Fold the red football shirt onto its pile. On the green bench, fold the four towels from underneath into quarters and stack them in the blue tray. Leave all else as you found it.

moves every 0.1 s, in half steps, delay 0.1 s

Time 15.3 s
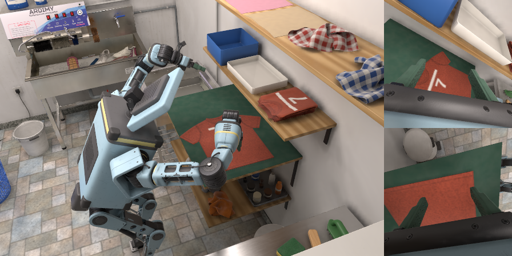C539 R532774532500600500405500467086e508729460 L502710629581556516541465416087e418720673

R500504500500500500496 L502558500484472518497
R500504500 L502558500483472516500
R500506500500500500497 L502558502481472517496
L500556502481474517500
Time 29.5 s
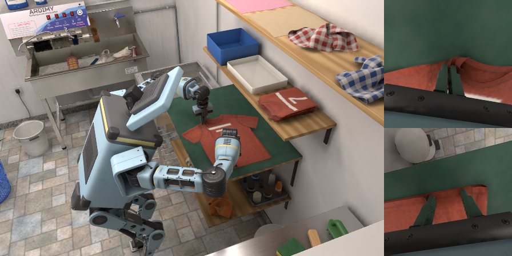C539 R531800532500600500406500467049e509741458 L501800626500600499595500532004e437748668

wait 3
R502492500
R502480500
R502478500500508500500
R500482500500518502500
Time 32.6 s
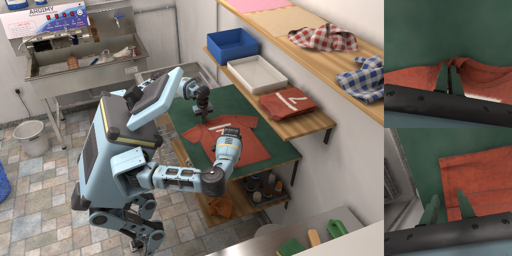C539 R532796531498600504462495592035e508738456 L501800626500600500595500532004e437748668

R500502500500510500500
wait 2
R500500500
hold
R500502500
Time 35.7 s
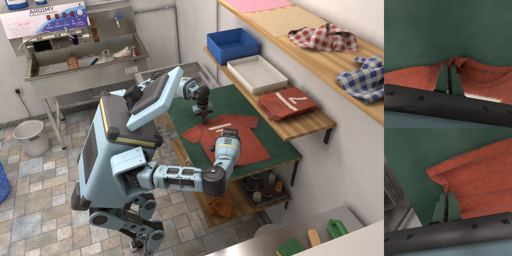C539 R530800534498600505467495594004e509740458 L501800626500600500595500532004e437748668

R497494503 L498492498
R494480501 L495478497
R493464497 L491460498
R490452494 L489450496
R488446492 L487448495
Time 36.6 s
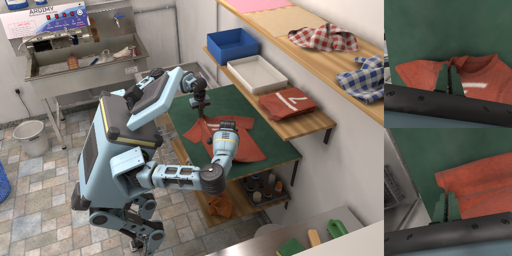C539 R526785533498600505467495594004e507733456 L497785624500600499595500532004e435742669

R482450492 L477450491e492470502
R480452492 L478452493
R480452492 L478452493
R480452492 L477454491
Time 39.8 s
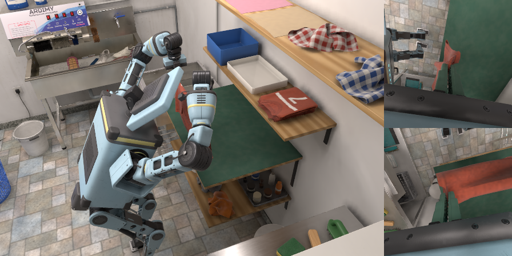C539 R500714521498600505467495594004e492699453 L468714612500600500595500532004e420696659

hold
hold
hold
hold
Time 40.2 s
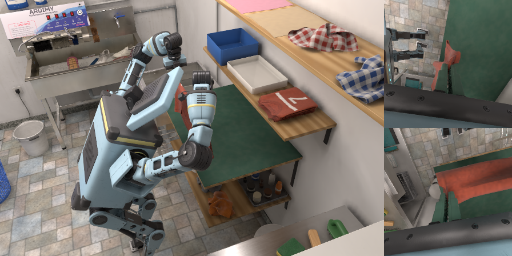C539 R500714521498600505467495594004e492699453 L468714612500600500595500532004e420696659

hold
hold
hold
hold
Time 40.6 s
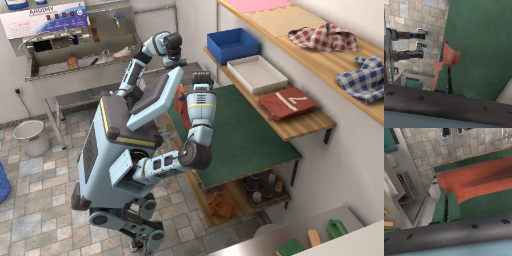C539 R500714521498600505467495594004e492699453 L468714612500600500595500532004e420696659

hold
hold
hold
hold
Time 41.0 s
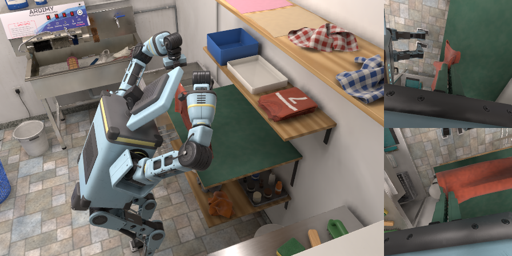C539 R500714521498600505467495594004e492699453 L468714612500600500595500532004e420696659

hold
hold
hold
hold
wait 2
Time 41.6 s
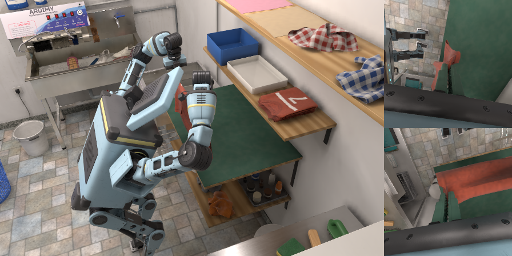C539 R500714521498600505467495594004e492699453 L468714612500600500595500532004e420696659

R509506504502500498500 L509506504502500498500
R518512508501500496500 L518512508501500496500
R529520512501500494500 L529520512501500496500
R538524514503500493500 L538524514503500493500
R540526516503500493500 L540526516502500491500
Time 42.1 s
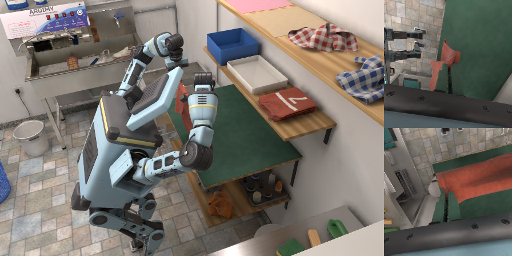C539 R503716522501600505467495594004e493700454 L472716614502600500595498532004e421698659

R540526516502500491500 L540526514502500491500
R538528514502500491500 L538528514502498491500
R536532514503500493500e508512498 L536530514503500493500e505510505
R536534512503500493500 L536532514503500493500
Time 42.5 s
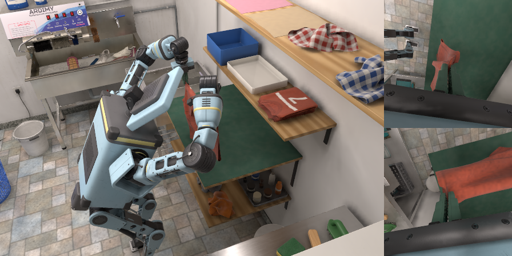C539 R512722526506600507467495594004e495704455 L480722617508600502594491532004e423701661

R536534512503500493500 L534534513503500493500
R534534513503500493500 L534536513503500493500
R534534513503500493500 L534534513503500493500
R534534513503500495500 L533534511
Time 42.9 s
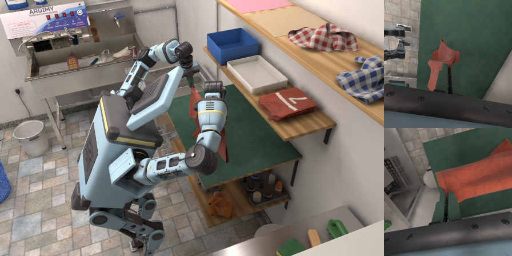C539 R519730528511599509467495594004e498707455 L488730620513599504594487532004e425704662

R534534513503500495500 L533534511501500496500
R534534513501500494500 L536534512503500493500
R534534513501500494500 L534534513503500493500
R534534513503500493500 L534534513503500493500
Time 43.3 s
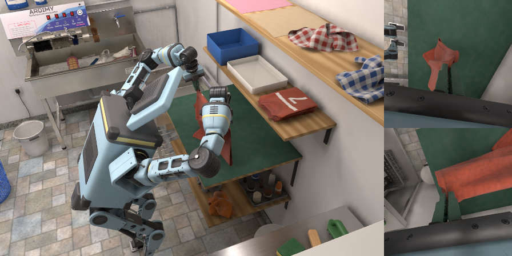C539 R527737531515598511466495594004e500711456 L495737622517598506593483532004e428708663

R534534513503500493500e507512503 L533534511503500493500
R533534511503500493500e505508503 L533534511503500493500
R533534511 L534534513501500494500
R534534513503500495500 L534534513501500494500e508512500
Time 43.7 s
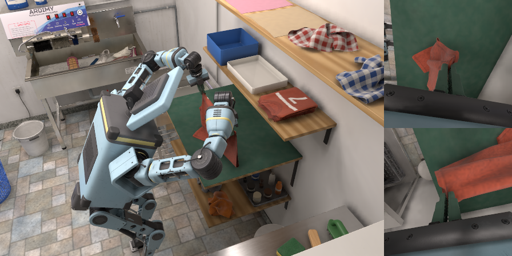C539 R534745534520597512466495594004e502714457 L503745625521597507592478531004e430712663

R534534513503500493500 L534534513503500493500e508510500
R532534513503500493500 L533532511503500493500e510512500
R534534513503500493500 L534534513501500494500
R534536513501500494500 L534536513501500494500
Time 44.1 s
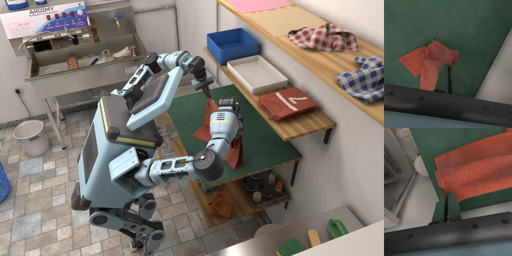C539 R541752537523596514466495594004e504717459 L510752628525596509591473531004e432714663

R534534513501500494500 L534534513503500493500
R534534513503500493500 L534534513503500495500
R536534512 L534532513503500495500
R536532512503500495500 L533532511501500494500
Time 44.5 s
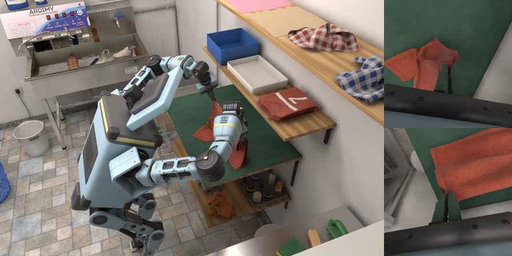C539 R549760539528595515466495594004e506721461 L517760631529595510590469531004e435718663

R534532513503500493500 L534532513501500494500
R534534513 L534534513503500495500
R534534513501500496500 L535532511503500495500
R534534513501500494500 L536534512501500494500
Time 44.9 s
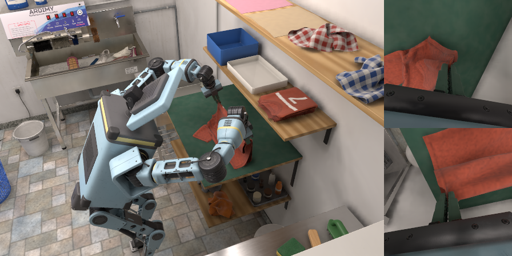C539 R556767542531594516465495594004e508726464 L525767633533594511589465530004e439722662

R534532513503500493500e505510515 L534534513501500494500
R534532513503500495500 L534534513501500496500
R534532513503500493500 L534532513503500495500
R536534512 L536532512503500493500
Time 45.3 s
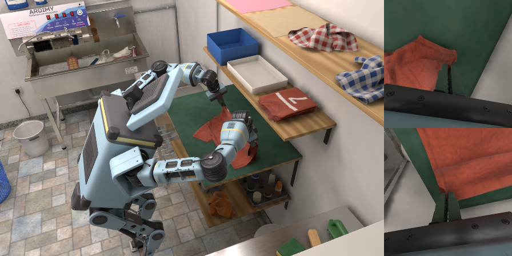C539 R563775545534592517465495594004e509729467 L532775636536593512587462530004e442727661

R536532512501500496500 L536532512501500494500e514514491
R534532513503500493500 L534534513501500496500
R532534513503500493500 L534532513503500495500
R534534513503500493500 L534532513503500493500
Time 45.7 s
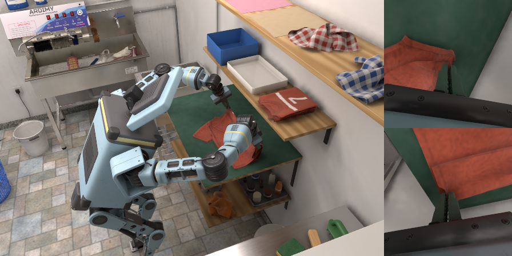C539 R571782548538591519465495594004e511733472 L540782639539591513586458529004e446730658

R534532513 L534532513501500494500
R535532511501500496500 L534534513501500494500
R534534513501500496500 L534534513
R532534513501502496500 L533536511502500498500
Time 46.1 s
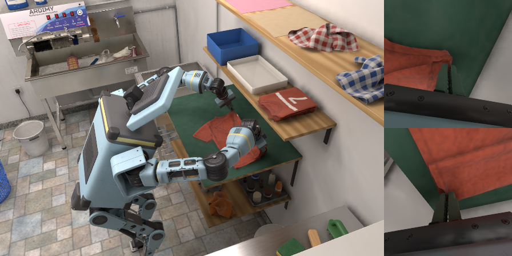C539 R578789550541589520465496593004e512738477 L547789642543589514584454529004e450735656

R529534512 L531534511502500498500
R525528509 L524528507
R518520506e499506521 L518520506
R509508502
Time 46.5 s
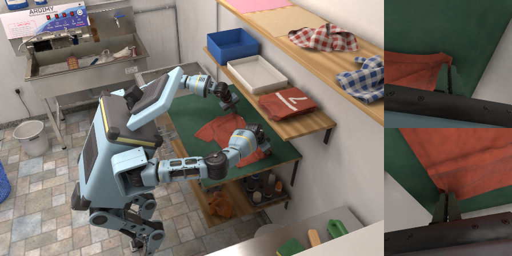C539 R585797553542588520465496594004e512743483 L554796644544588515584453529004e454740651

L502502502
L500502500
hold
R502500500500500500510 L500502500500500500510
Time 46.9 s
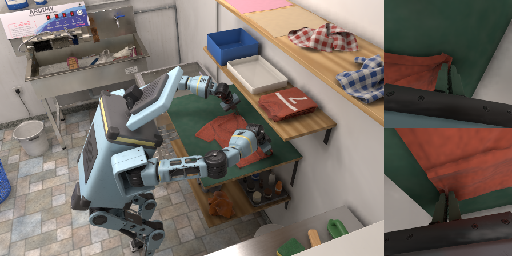C539 R586798553543588520465496594004e512743485 L555797644545588515584453528004e455741650

R502498502 L500498500
R500496502500500500516 L500496502500500500515
R498494500 L502492500
R500490500500500500504 L500490500
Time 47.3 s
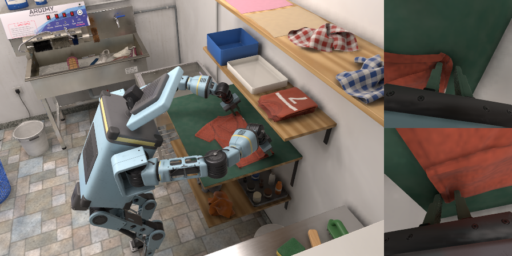C539 R586797553543588520465496594026e512743485 L555797644545588515584453529024e455741650

R500486500 L500484498
R498480498 L498480498500500500503
R491476496500500502500 L491476498498500502500
R486472493499500504504 L485472497499500504503
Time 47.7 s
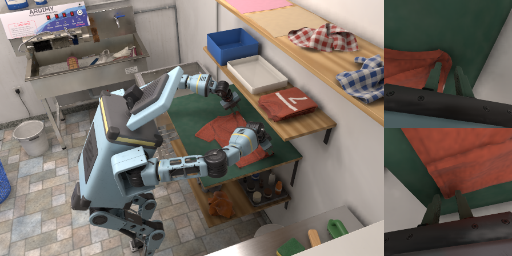C539 R586794553543588520465496594030e512742484 L554793644544588515584453529027e455739650

R479466490498500509500 L476466495498500509500
R473458488496498511500 L467460491496502511500
R468460485492490510500 L458464485499510513500
R467468483490482510500 L452472480501518514500
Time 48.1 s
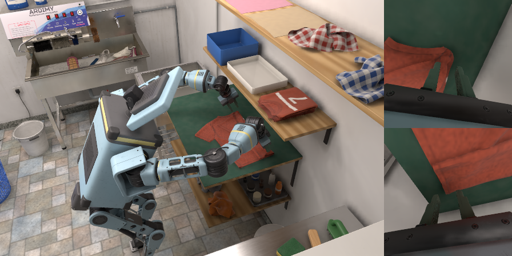C539 R581786551537591518464495593034e512738482 L549786642539591512587459528030e453735652

R465476481490476510500 L448480479501524514500
R465480479490476510500 L448484477501524512500
R465482479490476508500 L446488477501524514500
R465480481490476508500e496480480 L446488477499524515503e479480515
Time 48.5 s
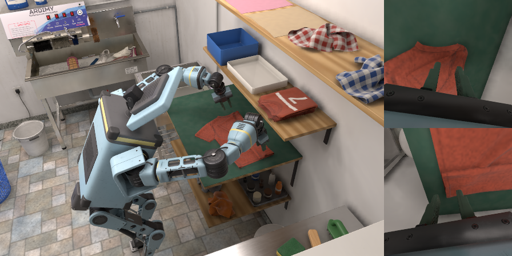C539 R573780546527595517449499586034e511734477 L537781638532595507594468512030e448731657

R465482479490476510500e496480484 L446486477499524515500e479484515
R465480479490476510500 L446486477501524514500e479488515
R465480479490476508500 L446486477501524514500
R466480477490476508500 L446486477501524514500
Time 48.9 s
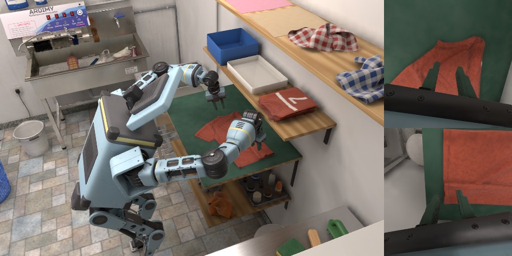C539 R565776542518597514434501575034e510731473 L526778633522597503597478494033e443728661

R466482477488478511500 L446488477501524514500
R465482479488478511503 L446486477501524514500
R465480479490476508500 L446486477501524514500
R467480479490476508500 L446486477501524514503
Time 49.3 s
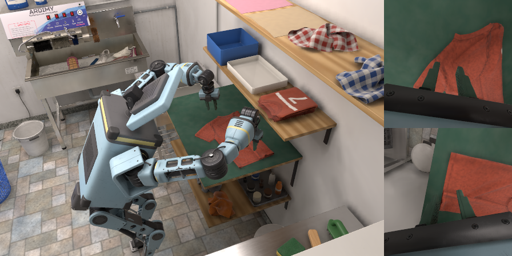C539 R558772538509599508422502563037e510728471 L514775628513599501596488477033e439726663

R466480477490476510500 L446486477501524514500
R467480479490478510500 L448486479501522514500
R472484484492482508500 L458488485501518512500
R481490488493486506500 L469492489500514508500e492490502
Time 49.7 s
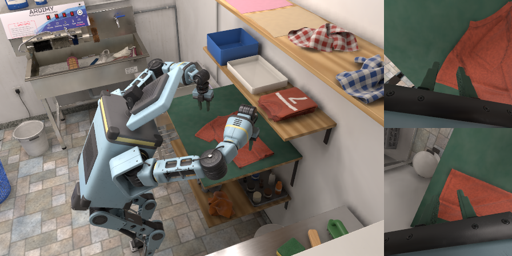C539 R551768533502600502412501548037e509726468 L502772623503600500592497460036e437725665

R490494494e498490500 L485496495499508504500
hold
R500500500500500500500 L500500500
hold
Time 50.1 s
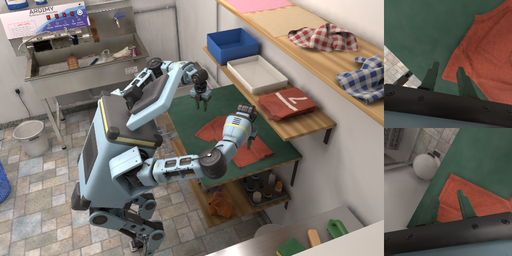C539 R549766532500600500410500544037e508725468 L499771622500600500590499456036e435723665

hold
hold
R498504500500496500500 L499502494500492500500
R498508500500492500497 L498506490500484500500
R498514500500486500500 L496512484500478500500
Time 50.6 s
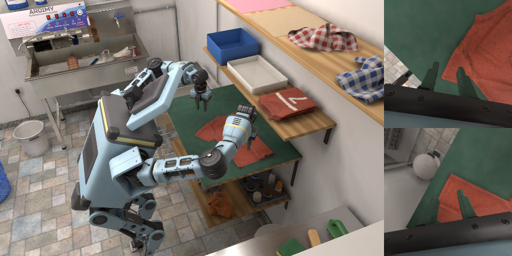C539 R548767532500600500410500543037e508725468 L499772622500600500591500458036e436723665

R497518503500482498500 L496514480500472498497
R497520503500482498500 L493516477500468498500
R497518503500482498500 L493516477500466498500
R497520503500482500500 L495516479500466500500
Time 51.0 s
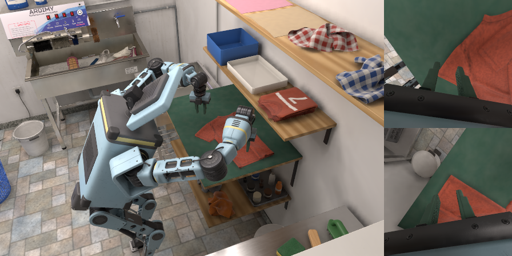C539 R548770532501600500405501532034e509727467 L498774618501600500597499477033e436724664

R495520503500480500500 L495514479500468500500
R496520501500480498500 L493514479500468498500
R496518501502482498500 L493516477500468498500e506494492
R494520501500482500500 L493516479500468500500
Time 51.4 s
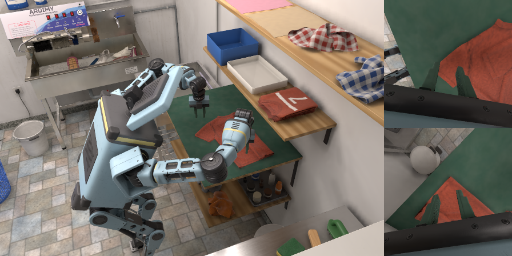C539 R547775533502600500402502518034e509729466 L497778613502600500600498502033e438724663

R496520501500482500497 L495514479500468500497
R497518503500482498500e499502494 L495514479500468498500
R497518503500480498500 L493516479502468498500
R495518503500480498500 L493514479502466498500
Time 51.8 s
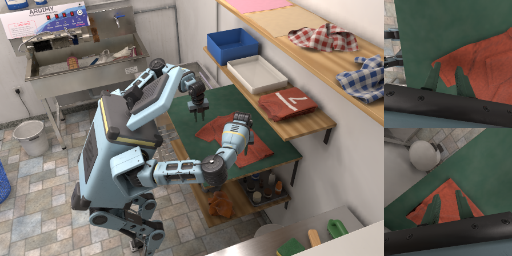C539 R546779533503600500400503504031e509731465 L496781608502600501597497526030e440723662

R497520503500482500500 L495514479500466498500
R497520503500482500500 L495514477500468500500
R497520503500482498500 L493516477500468500500
R496518501500480498500 L493516479500468498500e508492490
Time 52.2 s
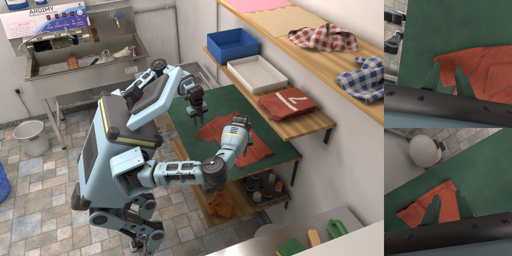C539 R545783534504600501401504490031e510733465 L494784603503600503587496549030e442723660

R496518501500480500497 L493514479500468498497
R495520503500482500500 L495514479500468498497
R497520503500482498500 L495516479500468500500
R496516501500486498500 L494512483500474500500
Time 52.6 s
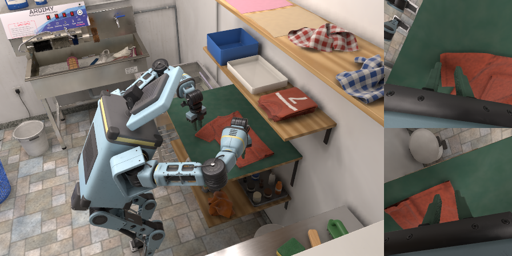C539 R544787534504600501403504475028e510735464 L493788599504600503573495569027e444722657

R498510500502490500500 L495508489500482500500
L499504494500490498500
R500502500500498500500
L500500500500500500500
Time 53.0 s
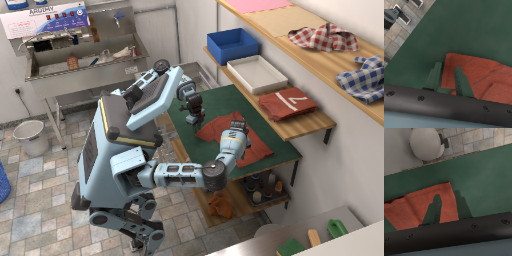C539 R544790534505600502406505468028e510737463 L492790596503600504562495579027e446722655

hold
hold
R500504500 L500506500
R500512500 L500512500
R500520500 L498518500500498500500
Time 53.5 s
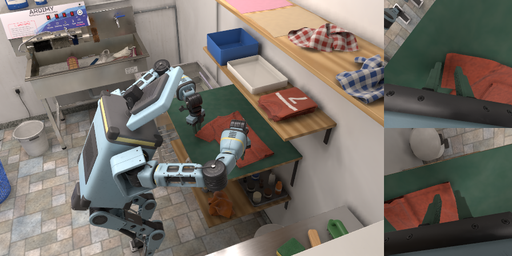C539 R544790534505600502406505467028e510737463 L492790596504600504562495579027e446722655

R500524500 L498522502500496500500
R500524500 L498526502500496500500
R502526500e500502498 L498526502500496500500
R502526498e500502498 L498526502500496500500
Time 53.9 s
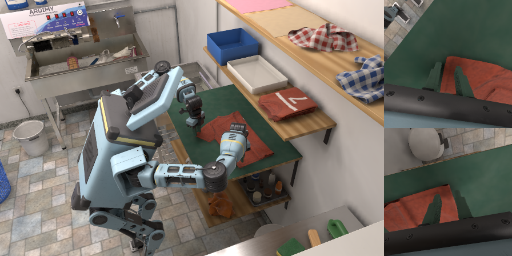C539 R543795534505600502406505467028e510739463 L492795596503600504560495580027e447725656

R500524498e500508498 L500526502
R500520500e500510498 L500520502500498500500
R500516500e503512503 L500514502
Re502508502 L500508500
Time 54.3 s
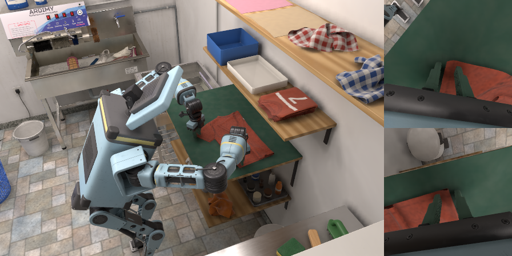C539 R544800534505600502406505467028e510740463 L492800597503600504558495581027e447727656

R500502500500500500497 L500504502500498500497e500500500
R502502502 Le498492500
R502502502500500500496 L501506504500500500495
R502502502 L501504504
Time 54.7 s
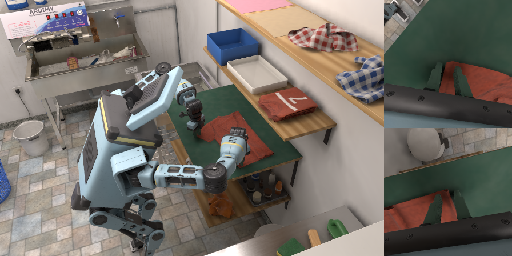C539 R544801534505600502406506467024e510741463 L492800597503600504557494582024e447727656

R502502502500500502496 L501504504498500500496
R504502501 L503506503
R504502501498500500496 L501506504500500502496
R504504501 L503506503
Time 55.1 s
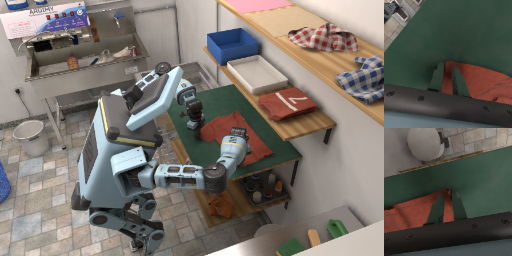C539 R544801534505600502406505467017e510741463 L492800597504600504557495582018e447727656

R505504503500500500493 L503506503500500502493
R509504504500500500493 L504506507498500500493
R509504504 L504508509
R507504503 L504508509500500500495
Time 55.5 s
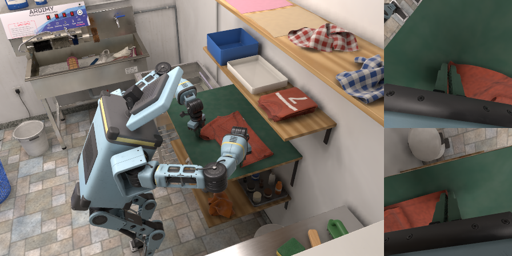C539 R545800535505600501406506467003e510741465 L493800598504600504557495582005e447727656

hold
hold
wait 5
R502498502 L503492505500504498500
R502492502 L503478505499510494500
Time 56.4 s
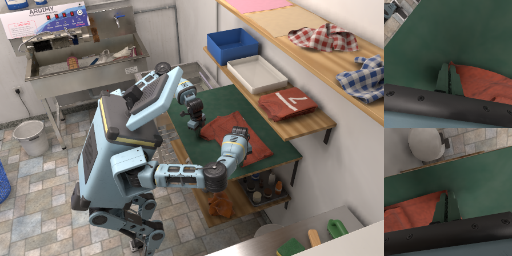C539 R546800535505600501406505467003e511741465 L493800598504600503557495582002e447727657

R500488502502500500495 L505468503499512494500
R500488500 L504468501499512496500
R502490500 L508466500501514496500
R504490501500500498500 L511466504503514495500
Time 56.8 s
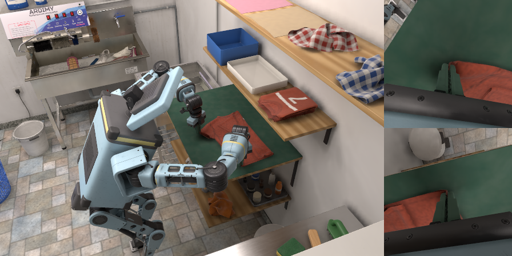C539 R546799535505600502406506467002e510740465 L494795599507600502564494577002e444725658

R504488501 L513466505503514497500
R504488501 L518466506503516497500
R505490503 L522466507503518495500
R507490503502500498500 L525468509503516495500
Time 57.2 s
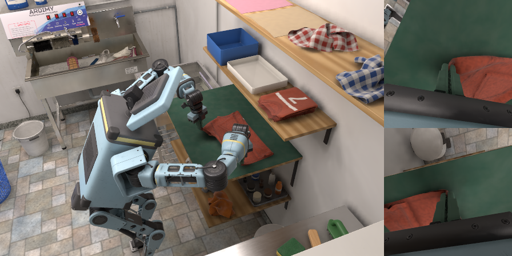C539 R547796535506600502406506467002e510739465 L497787600511599503572490569002e443722658

R509490504 L529468510505516495500
R511490504 L533468511505518497500e504484489
R511490504 L536470512505520497500e504484489
R511490504 L540472514505518495500
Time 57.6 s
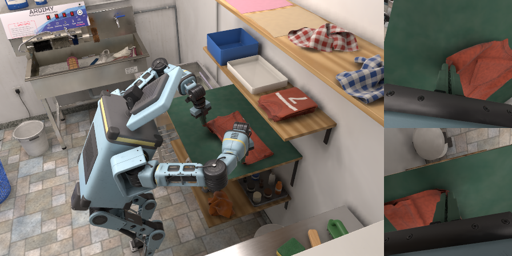C539 R549794536507600503406508467002e511738466 L503780602514599505579486559002e444720657

R513492503500500498500 L544474515505518495500
R513494505 L547478516505520495500
R513494505502500498500 L549484516507520494500
R513494505 L551486517507518494500
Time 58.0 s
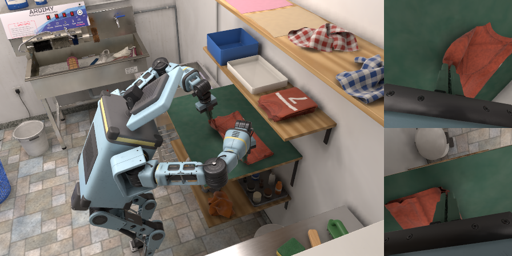C539 R552792537508600502406508467002e511738468 L512774606518598506586481547002e445718654

R515496505 L553490519507518494500
R516498507500500498500 L555494518507520494500
R515500505 L555498518507520494500
R515500505502500498500 L555500518507520496500
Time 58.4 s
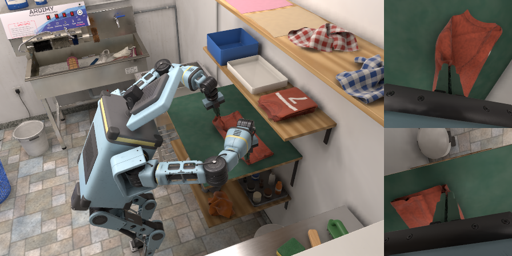C539 R555791538509600503406509467002e511738470 L524772610523597508591476533002e449720651

R515502505 L553506519507520496500
R515504505 L553510517507518494500
R515504505500500498500 L551516517507518494500
R514506507 L547518516507518496500
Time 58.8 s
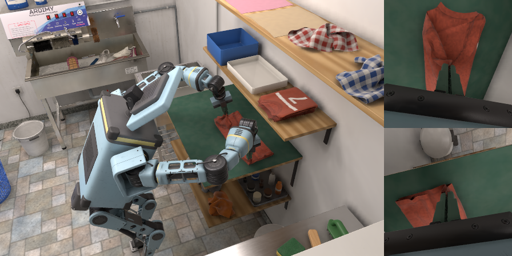C539 R558792539510599504406510467002e511738472 L536773613527596509594472518002e454723646

R513508505 L544522515507518496500
R513508503502500498500 L542524513507518494500
R511508504 L540526514507518494500
R509508504 L536528512507518496500
